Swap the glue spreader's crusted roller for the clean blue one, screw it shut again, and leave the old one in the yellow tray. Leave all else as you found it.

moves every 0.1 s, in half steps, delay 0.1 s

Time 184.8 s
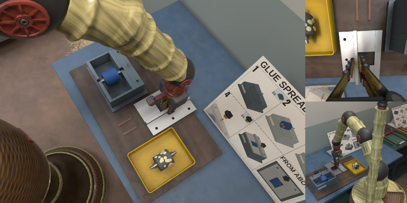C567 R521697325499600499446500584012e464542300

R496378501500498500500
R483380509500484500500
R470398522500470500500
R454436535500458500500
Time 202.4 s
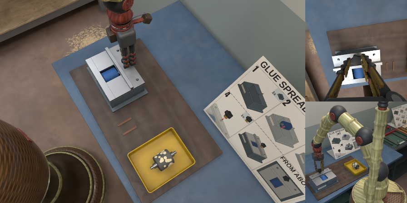C567 R482675365500600500545500411037e435522320

R499502494
R499500492
hold
hold
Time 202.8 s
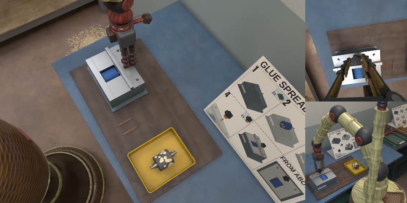C567 R482675365501600500545500411037e435522320

R499502492
R500502492
R502502491
R504502489
R504504487
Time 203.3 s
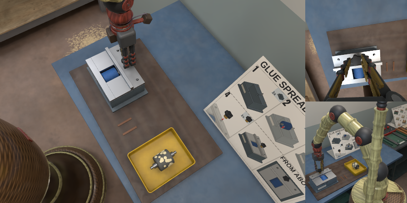C567 R482675365500600500545500411037e435522320

R502504487500500500500
R499504492502500500500
R497504494
hold
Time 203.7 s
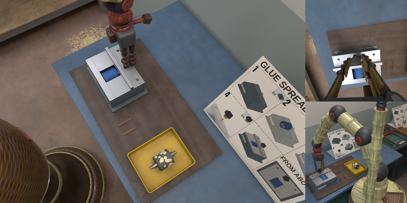C567 R482675365501600500545500410037e435522319

R495500497
R496498499
R494496499
R494498501
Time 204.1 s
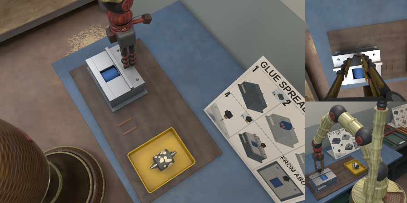C567 R482675365501600500545500410037e435522320

R496500501
R496504501
R496504499502498502500
R496502499
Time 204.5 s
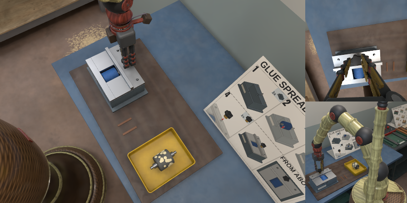C567 R482675365501600500545500411037e435522320

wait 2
R493504495
R493502495
R493502493
R490502492
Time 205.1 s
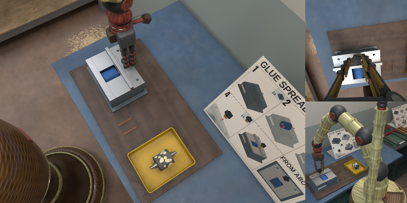C567 R482675365501600501545500411037e435522320

R488504490
R486504490
R486504488500500502500
R490504492500500500500
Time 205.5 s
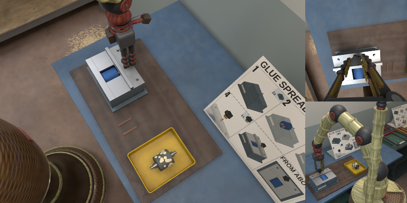C567 R482675365502600501545500411037e434521319

R495506493500500498500
R497506494
R499504496498502498500
R501500496
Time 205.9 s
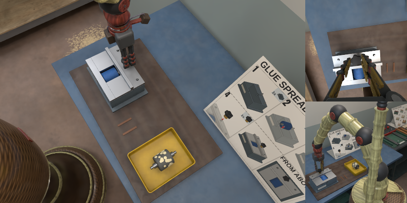C567 R482675364504600502545500411037e434521319

R502498498
R502500498
hold
R502502498
hold
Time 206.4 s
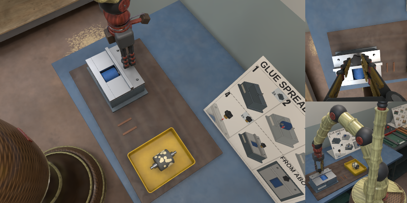C567 R482675365504600502545500410037e434521319

R500500498
R498500500
R498502500
R496502501
R494500503
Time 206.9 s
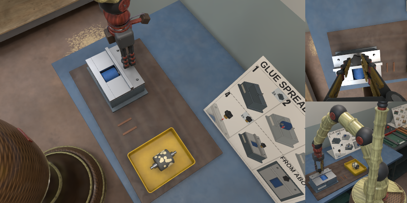C567 R482675365504600501545500410037e434521320

R495500505
R493500507
hold
R495496505
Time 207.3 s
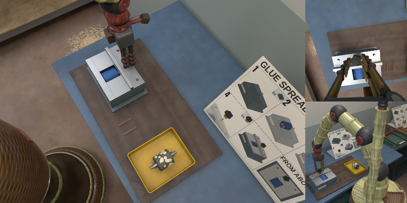C567 R482675365504600501544499410037e434521320

R496494501
R498494498
R499496496
R499498496
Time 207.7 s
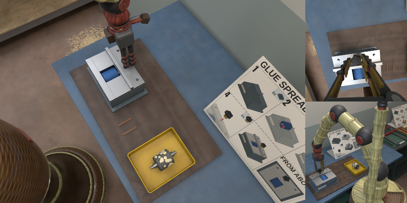C567 R482675365504600501544499410037e434521320

R499502496
R499504496
hold
R499502496
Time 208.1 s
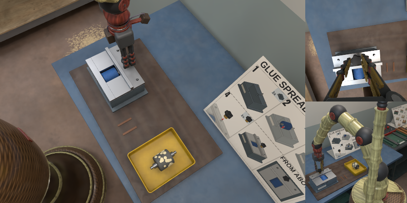C567 R482675365504600501544499410037e434521320

R499502496500502500500
hold
hold
hold
R500502498
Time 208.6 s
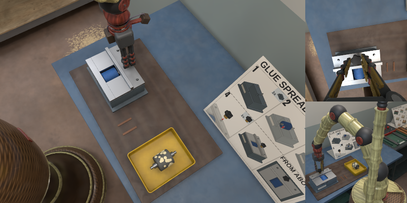C567 R482675365504600501544499410037e434521319

R500502500
R502502500
R504500501
R505500503
R505500505
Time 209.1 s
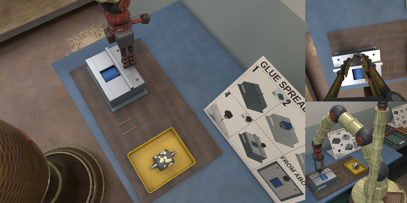C567 R482675365504600501544499410037e434522320

R509500504
R511500506
R509500504
R507500503
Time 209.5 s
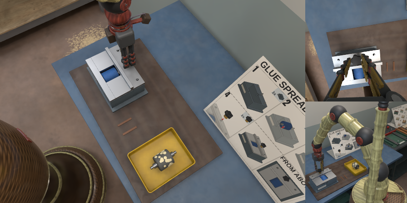C567 R482675365502600500544499410037e435522320

R504500499
R501498496
R499498494
R497500493
